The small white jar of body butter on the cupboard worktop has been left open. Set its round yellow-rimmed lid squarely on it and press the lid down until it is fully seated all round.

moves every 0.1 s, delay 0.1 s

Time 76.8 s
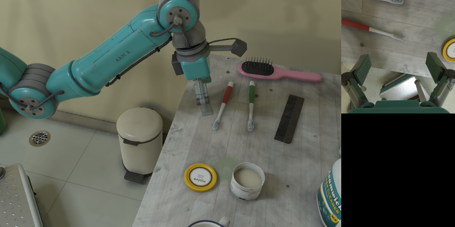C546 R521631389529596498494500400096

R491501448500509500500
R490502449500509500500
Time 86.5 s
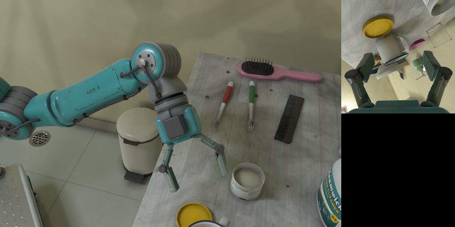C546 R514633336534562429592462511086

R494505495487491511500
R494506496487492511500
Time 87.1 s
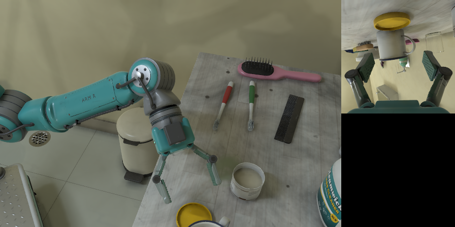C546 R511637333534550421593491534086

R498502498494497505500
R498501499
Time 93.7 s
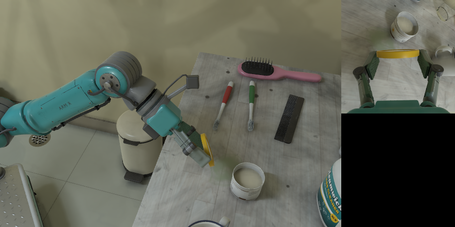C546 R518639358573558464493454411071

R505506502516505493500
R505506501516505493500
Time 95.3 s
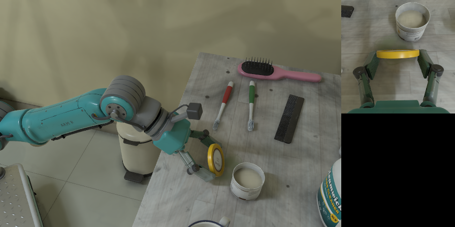C546 R523647359579557478473499404071

hold
R498499500501500500507
R496500500
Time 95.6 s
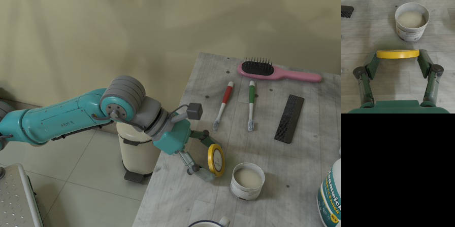C546 R523647359579557478473500404071

R494501501501500504500
R493501502502500508500
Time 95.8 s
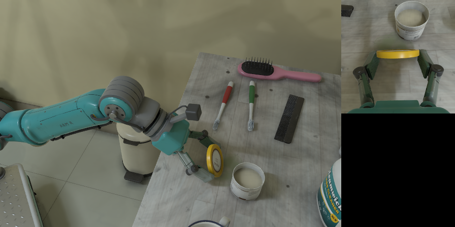C546 R522648359578558478473500404071

R492500502503500510500
R492501502503500511500
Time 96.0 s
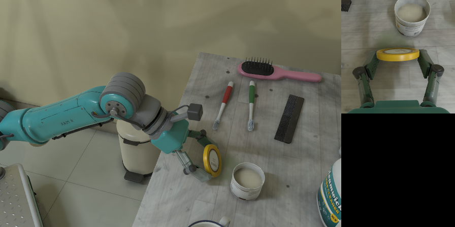C546 R521648359574564479473500404072

R492501502503500512500
R493501502504500512500
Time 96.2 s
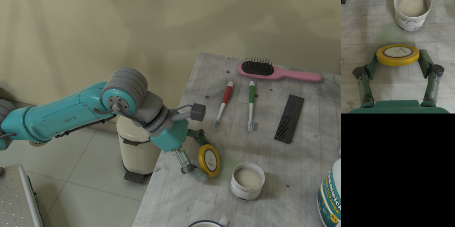C546 R519649360567572481473500404072

R493500501504500512500
R494500501503500511500
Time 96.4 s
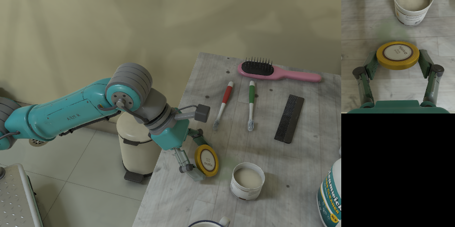C546 R518649360562577483473500404072

R496500501502500507500
hold
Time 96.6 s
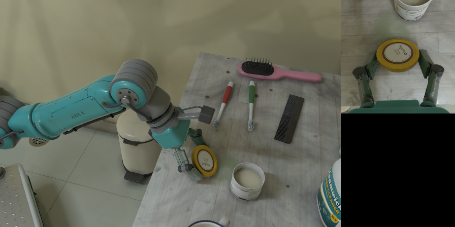C546 R517649360556581484473500404071

hold
hold
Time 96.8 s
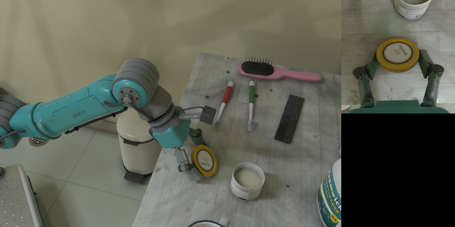C546 R517649360555582485473500404071

hold
hold
R500500499
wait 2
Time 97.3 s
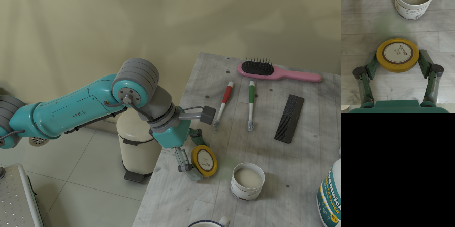C546 R517650360555582485473500404071

hold
R498499501501500506500
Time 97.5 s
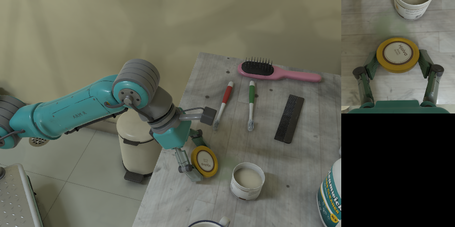C546 R517650360555582485473500404071

R496500501503500511500
R496500501504500513500
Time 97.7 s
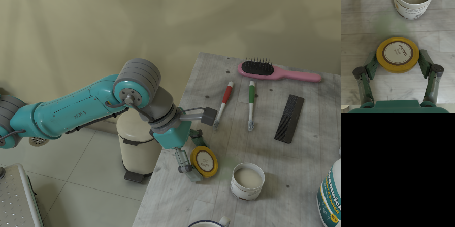C546 R517650360552584485473500404071

R496501501504500514500
R497501500504500513500
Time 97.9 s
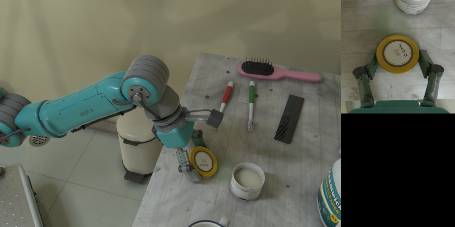C546 R516650360544589488473500404071

R498501500503500512500
R498501500502500509500
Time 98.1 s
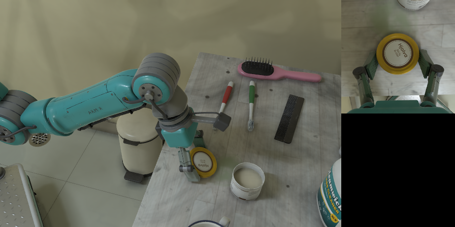C546 R516651361534593491473500404071

R498501501502500505514
R498500501501500502500
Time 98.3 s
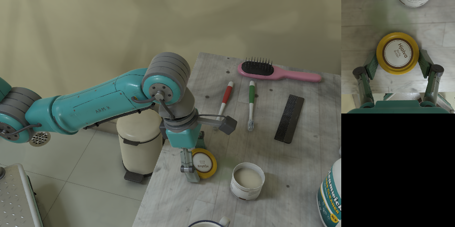C546 R515651361527596492473500404071

R498499500500500501500
R499499500
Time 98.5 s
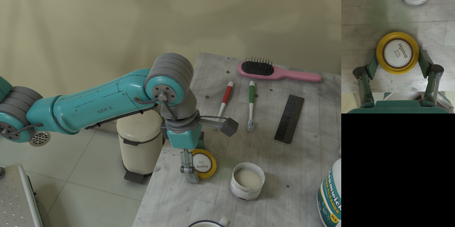C546 R515652361525596493473500404072

hold
hold
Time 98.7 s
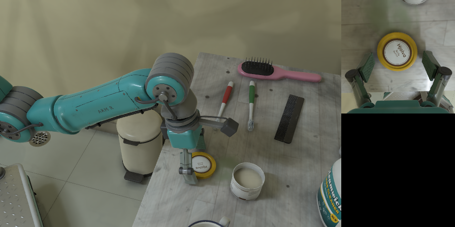C546 R515652361525597493473500404085

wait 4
R498498500
hold
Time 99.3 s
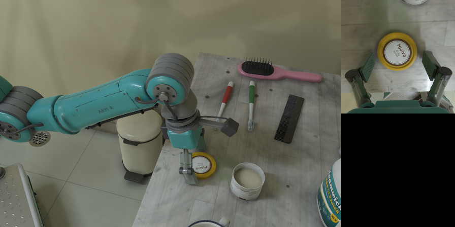C546 R515652361525597493473500404085

hold
hold
R503498500
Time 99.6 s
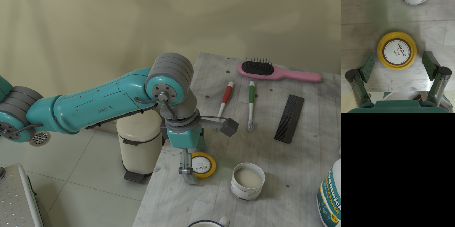C546 R515652361525597493473500404085

R506498499500500500460
R503499499500500500460
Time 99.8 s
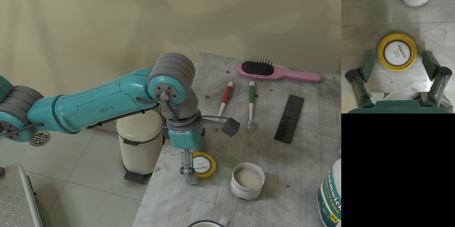C546 R516652361525597493473500404085

R500498500500500499460
R499498500
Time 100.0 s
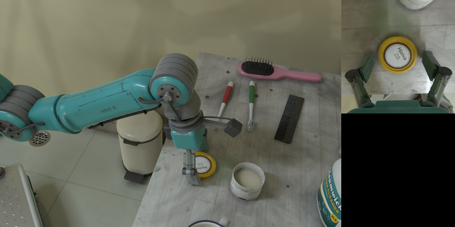C546 R517652360525597493473500404085

R499498500500500500500
R499499500500500500460
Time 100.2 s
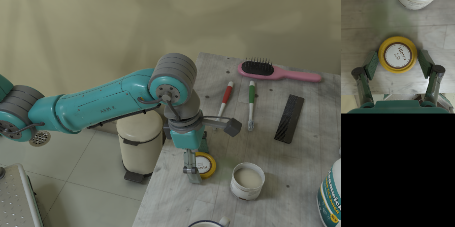C546 R517652360525597493473500404071

R499499500500500500490
R499499500500500500490
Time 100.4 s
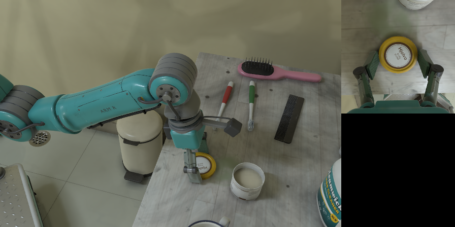C546 R517652360525597493473500404071

R499499500500500500490
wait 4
R499489500
R499478500
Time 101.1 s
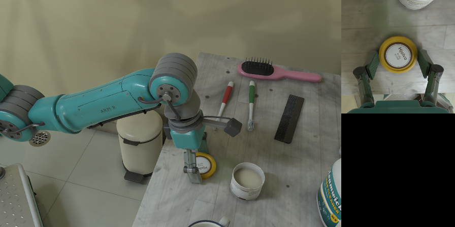C546 R517652360525597493473500404071

R500467499
R501460498
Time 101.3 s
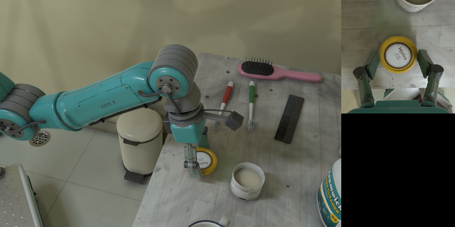C546 R517646360525597493473500404071

R508457495
R517461490
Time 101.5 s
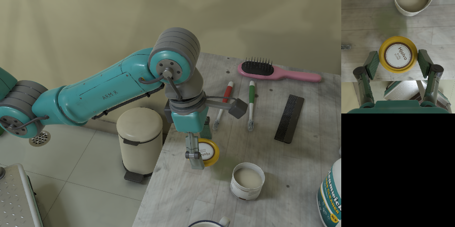C546 R518637360525597493473500404071

R527473483
R534486478
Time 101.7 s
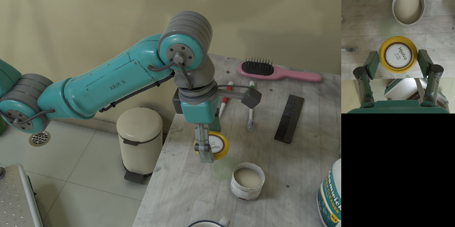C546 R523629357525597493473500404071

R533495479
R527499482
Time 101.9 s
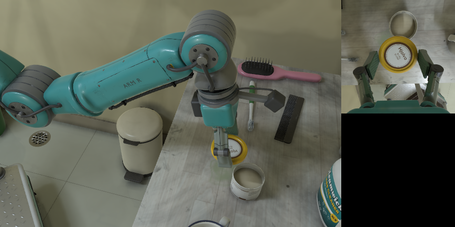C546 R532627351524597493473500404071

R520501487
R514502491
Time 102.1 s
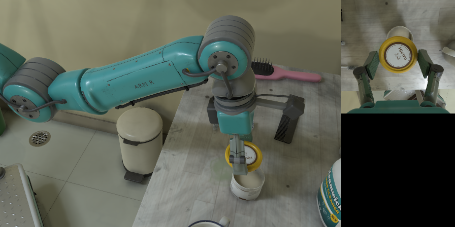C546 R536627348524597493473500404071

R507505496
R502508499
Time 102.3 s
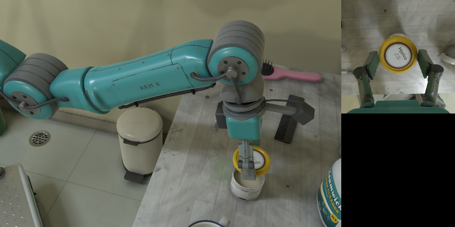C546 R539628346525597493473500404071

R499508500
R498505501
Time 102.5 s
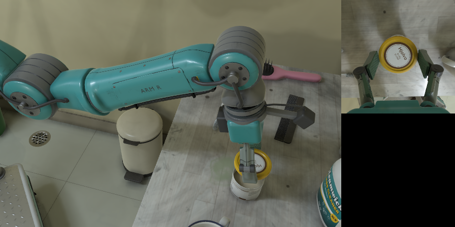C546 R540631346525597493473500404071

hold
R499499500
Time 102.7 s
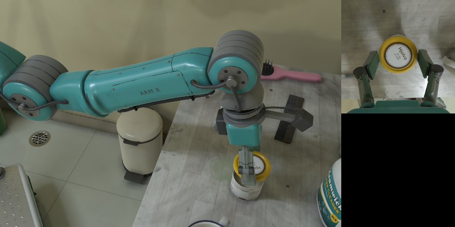C546 R539632346525597493473500404071

R499498500
hold
hold
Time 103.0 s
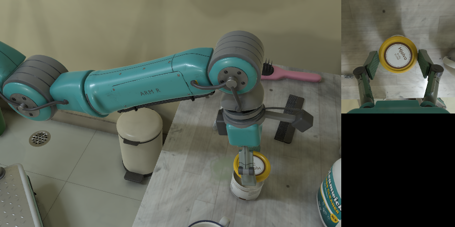C546 R540632346525597493473500404071

hold
R499504501
R499510501
